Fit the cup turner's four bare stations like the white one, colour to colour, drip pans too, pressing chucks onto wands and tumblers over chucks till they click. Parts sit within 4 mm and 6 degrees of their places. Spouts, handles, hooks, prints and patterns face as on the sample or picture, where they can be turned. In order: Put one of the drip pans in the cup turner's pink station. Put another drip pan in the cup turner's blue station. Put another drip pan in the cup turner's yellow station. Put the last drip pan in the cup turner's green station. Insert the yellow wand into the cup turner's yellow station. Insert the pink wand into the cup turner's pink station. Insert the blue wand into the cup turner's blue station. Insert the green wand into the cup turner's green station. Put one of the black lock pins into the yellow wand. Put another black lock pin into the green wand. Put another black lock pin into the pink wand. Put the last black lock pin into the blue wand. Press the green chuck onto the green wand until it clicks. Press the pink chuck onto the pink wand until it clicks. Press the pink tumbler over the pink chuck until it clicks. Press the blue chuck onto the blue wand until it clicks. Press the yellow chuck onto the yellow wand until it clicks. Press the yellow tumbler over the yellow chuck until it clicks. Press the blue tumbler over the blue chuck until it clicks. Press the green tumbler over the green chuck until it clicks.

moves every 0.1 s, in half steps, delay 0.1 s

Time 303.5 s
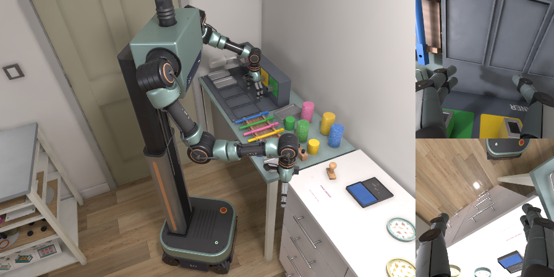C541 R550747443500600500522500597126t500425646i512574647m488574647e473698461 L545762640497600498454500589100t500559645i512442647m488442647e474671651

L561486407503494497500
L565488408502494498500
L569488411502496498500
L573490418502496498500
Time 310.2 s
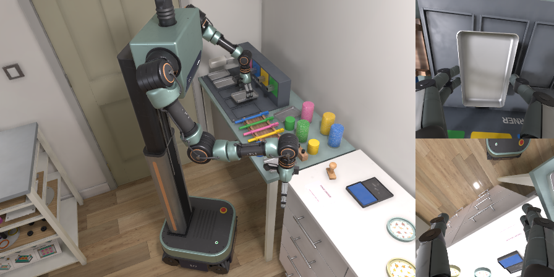C541 R550747443500600500522500597126t500425646i512574647m488574647e473698461 L528766647497600499463500593086t500553645i512450647m488450647e470657659

L441510591502504498500
L443508584
L446506576503502497500
L456504560
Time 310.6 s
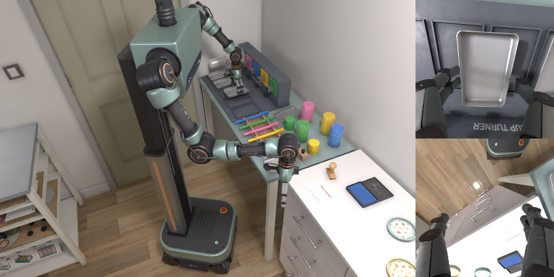C541 R550747443500600500522500597126t500425646i512574647m488574647e474698460 L517769666497600499465500594086t500553645i512450647m488450647e472645663

L467502540501502496500
L481500520
hold
hold
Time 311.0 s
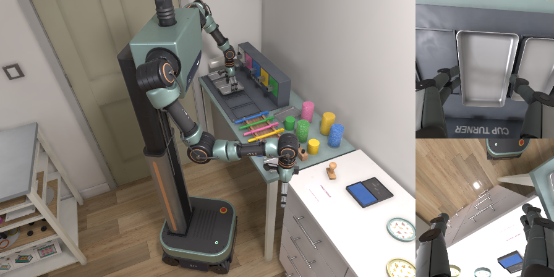C541 R550747443500600500522500597126t500425646i512574647m488574647e473698460 L510770675500600500466500594086t500553645i512450647m488450647e472642664

hold
hold
hold
L497498495
hold
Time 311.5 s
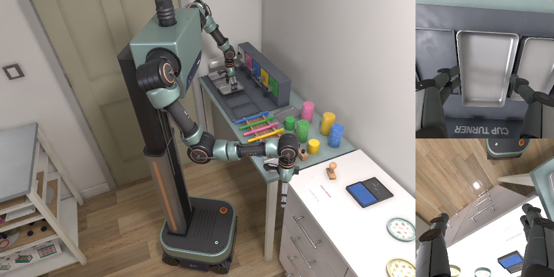C541 R550747443500600500522500597126t500425646i512574647m488574647e474698460 L510770675500600500466500594086t500553645i512450647m488450647e472643664

hold
hold
L500502500502502500500
L500510502
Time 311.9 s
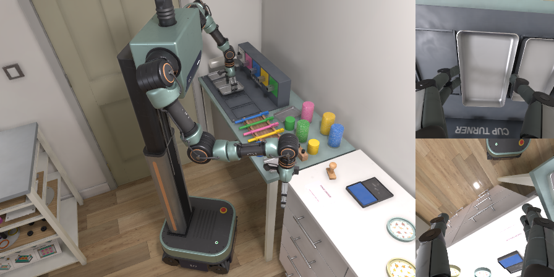C541 R550747443500600500522500597126t500425646i512574647m488574647e474698460 L510770675500600500466500594086t500553645i512450647m488450647e471643663

L500514502502500498500
L498514500
L498514498
L498512498
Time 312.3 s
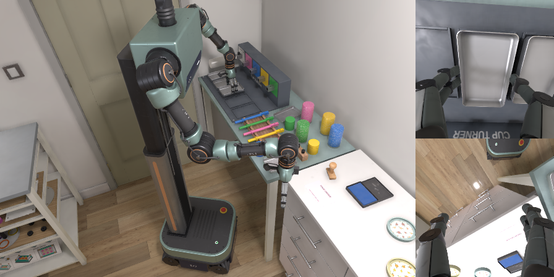C541 R550747443500600500522500597126t500425646i512574647m488574647e474698460 L510773676500600501467499594086t500553645i512450647m488450647e467648662

L497510497
L498508500
L498504498
hold
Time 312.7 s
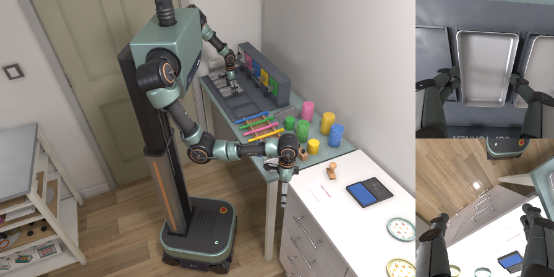C541 R550747443500600500522500597126t500425646i512574647m488574647e474698460 L511776675500600501467499594086t500553645i512450647m488450647e465653660

hold
Lt500491500i500506500m500506500
hold
Lt500496500i500503500m500503500
Lt500501500i500501500m500501500
L496496499t500502500i500499500m500499500
Lt500503500i500497500m500497500
Lt500503500i500496500m500496500
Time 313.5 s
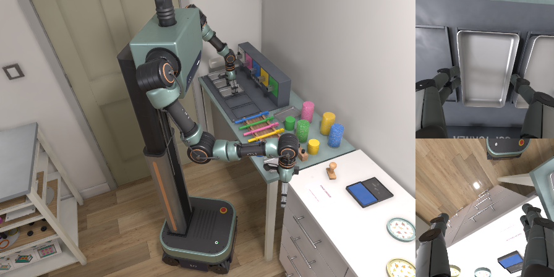C541 R550747443500600500522500597126t500425646i512574647m488574647e474698461 L510776675500600501467499594089t500555645i512450646m488450647e465653660

Lt500505500i500493500m500493500
L498488500t500503500
L500470500
L515460487502498502500
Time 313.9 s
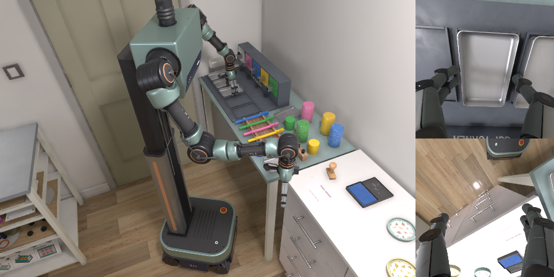C541 R550747443500600500522500597126t500425646i512574647m488574647e474698460 L510775675500600501467499594099t500559645i512444647m488443647e465652660

L541462462503496507500
L563470438502494509500
L573474422503492507500
L568476417502492502500
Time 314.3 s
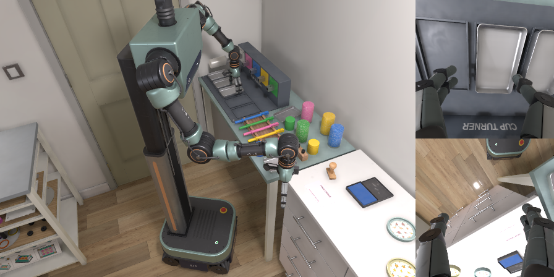C541 R550747443500600500522500597126t500425646i512574647m488574647e474698460 L518768669496600502465496593100t500559645i512442647m488442647e472646662

L566478412500492498500
L565480410500492498500
L565480410500492498500
L566480406501494496500
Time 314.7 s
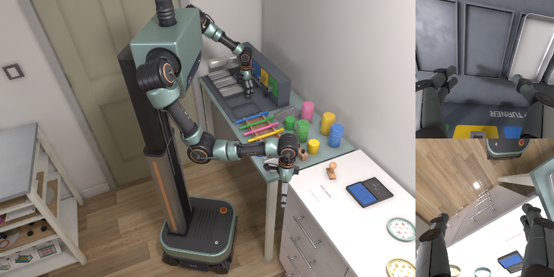C541 R550747443500600500522500597126t500425646i512574647m488574647e473698460 L533764651495600503459495591100t500559645i512442647m488442647e472658658

L563480409501494496500
L565480408501492496500
L567480408499492496500
L567482410499494496500
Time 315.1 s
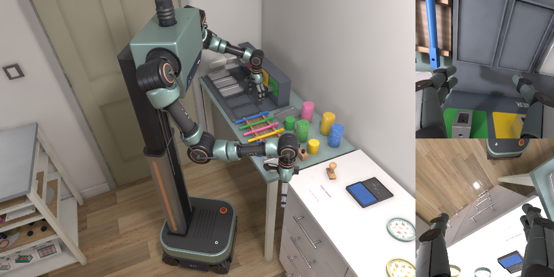C541 R550747443500600500522500597126t500425646i512574647m488574647e473698461 L547760632497600504454496589100t500559645i512442647m488442647e475677646

L570482417501494496500
L573482420501494496500
L579484421499494496500
L583496430
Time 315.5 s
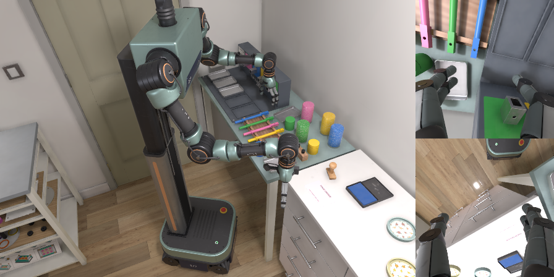C541 R550747443500600500522500597126t500425646i512574647m488574647e473699461 L562757615500600503450497587100t500559645i512442647m488442647e485691628

L590512444498500498500
L581536467498506500500
L566560488498510500500
L546568504498510500500
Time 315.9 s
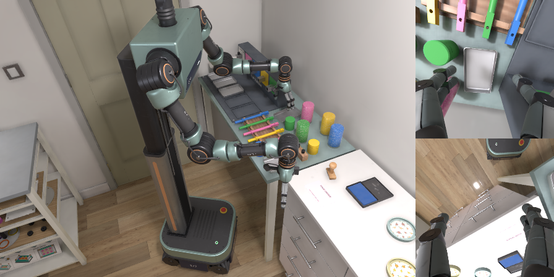C541 R551747443500600500522500597126t500425646i512574647m488574647e473699461 L581760603500600502450499587100t500559645i512442647m488442647e501694609

L525556510498508500500
L508536508498506500500
L499514504
hold
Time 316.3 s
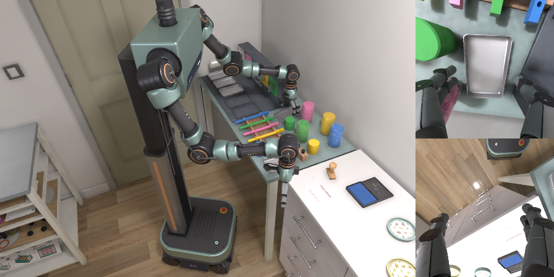C541 R551747443500600500522500597126t500425646i512574647m488574647e473699461 L588772604499600500456500590100t500559645i512442647m488442647e511691603

L498498500
L498498500
L500502500
L500508502500496498500
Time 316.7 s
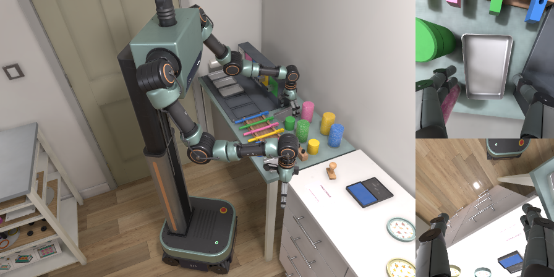C541 R550747443500600500522500597126t500425646i512574647m488574647e473699461 L588772604500600500456500590100t500559645i512442647m488442647e511691603

L500514502
L498520500
L498518500
L498514500
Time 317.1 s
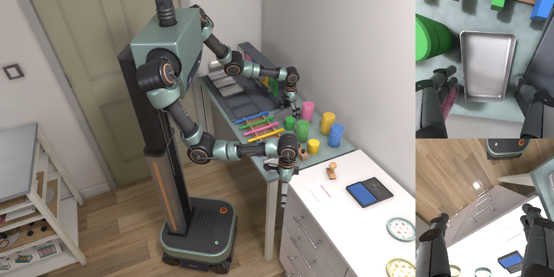C541 R550747443500600500522500597126t500425646i512574647m488574647e473699461 L588776604500600500454500589100t500559645i512442647m488442647e513690602

L498508500
hold
hold
L498496500500498500500
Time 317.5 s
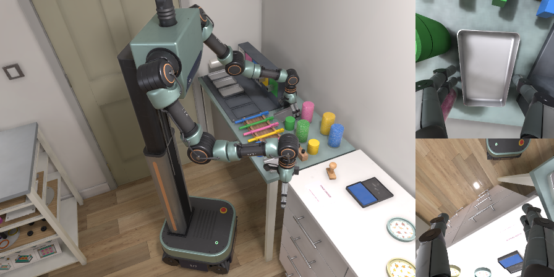C541 R550747443500600500522500597126t500425646i512574647m488574647e473699461 L589778604501600500454500589100t500559645i512442647m488442647e514690601

hold
L498498500
hold
hold
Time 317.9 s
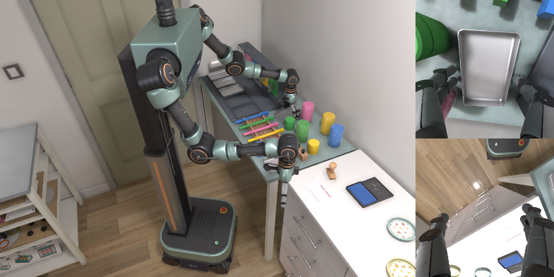C541 R550747443500600500522500597126t500425646i512574647m488574647e473699461 L589778604500600500453500588100t500559645i512442647m488442647e514690601

hold
hold
L498496502
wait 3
L496498499t500491500i500505500m500505500
L496500499
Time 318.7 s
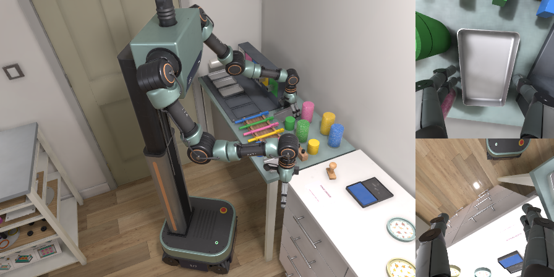C541 R550747443500600500522500597126t500425646i512574647m488574647e473699461 L589778604500600500453500589100t500559645i512442647m488442647e514690601

Lt500493500i500505500m500505500
L498498500t500499500i500505500m500505500
Lt500502500i500502500m500502500
Lt500496501i500505501m500505501
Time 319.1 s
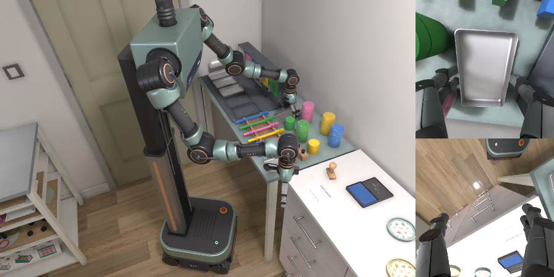C541 R550747443500600500522500597126t500425646i512574647m488574647e473699461 L588778604500600500453500589089t500553645i512447646m488447646e514690601

Lt500489501i500508501m500508501
L498494500t500487501i500509501m500509501
L498480500t500486500i500511500m500511500
L496462499
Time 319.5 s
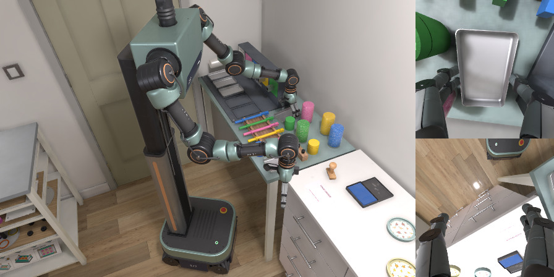C541 R550747443500600500522500597126t500425646i512574647m488574647e473699461 L589778604500600500453500589086t500552646i512449647m488449647e514690601

L486440499506498501500
L474426496512498501500
L454418488514498501500t500486500
L435420478510498500500
